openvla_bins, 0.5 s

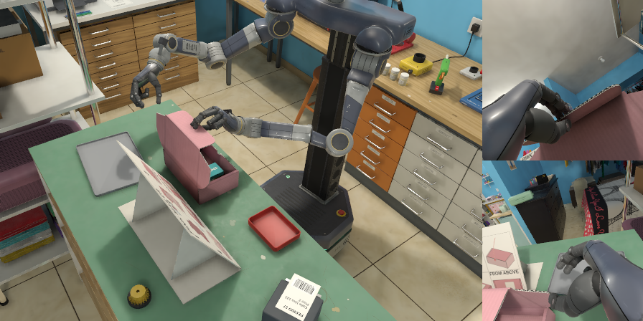R -310 -199 1476, 29 95 -13, -92 24 -31, 40, tips 15 19 124, 24 75 125, 6 74 125, -10 40 66, -22 39 60. L -142 -106 1383, -81 46 -36, 7 69 72, 0, tips 16 -42 123, 24 -56 126, 7 -56 126, -10 -43 56, -22 -41 51. Base. Camera 1068, 3 -74 -67

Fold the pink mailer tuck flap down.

128 128 128 128 128 128 107 128 128 128 128 128 128 128 128 128 128 128 128 128 128 128 127 119 118 151 150 104 16 128 135 129 129 122 127 128 122 128 128 128 129 128 128 128 128 128 128
